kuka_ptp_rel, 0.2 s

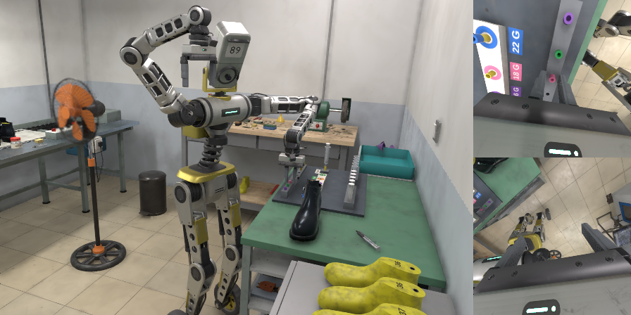R joints 16 143 18 96 -30 111 -160, 251 -316 516, 0 0 -100, 0 -100 0, 110. L joints 95 53 -118 129 -104 69 10, 319 190 60, 0 0 -100, -93 -36 -1, 24. Torso joints 475. Base. Camera 1168 -1156 624, -63 72 -28, 74 67 4

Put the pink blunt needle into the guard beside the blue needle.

R: PTP_REL {A1 -0.09, A2 0.04, A3 0.02, A4 -0.04, A5 0.01, A6 -0.02, A7 -0.01}
L: PTP_REL {A1 -0.05, A2 -0.01, A3 -0.04, A4 -0.12, A5 0.01, A6 -0.04, A7 -0.09}
L: GRIP(9.1)
